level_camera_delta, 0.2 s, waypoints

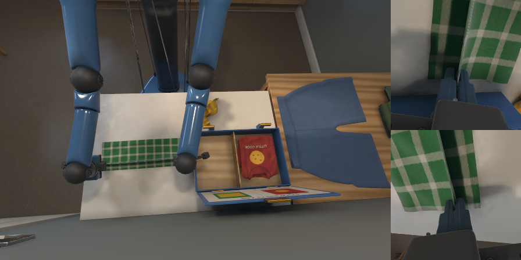R -351 917 133, -2 96 27, 6 27 -96, 2. L 13 916 167, -2 96 27, -7 -27 96, 6. Base. Camera 947, 7 95 31, 100 -7 0

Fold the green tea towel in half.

R500502498501500500498 L500501499501500500497 B500500500
